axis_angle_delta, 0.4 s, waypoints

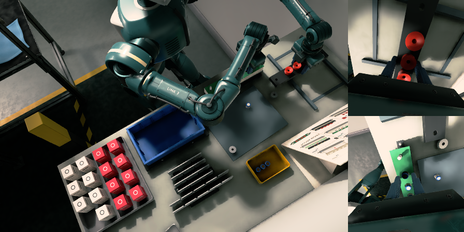R 394 38 102, -1 0 -100, 83 -56 0, 29. L 582 149 52, 0 0 -100, 82 -57 0, 48. Base. Camera 479 -546 1028, -26 28 -92, 89 43 -13

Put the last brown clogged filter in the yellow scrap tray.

right position: 0.2 0.2 -1.1; rotation: 0.52 -0.85 0.11 0.2
left position: 0.0 0.0 0.2; gripper: 3.8
base: 0.0 0.0 0.0
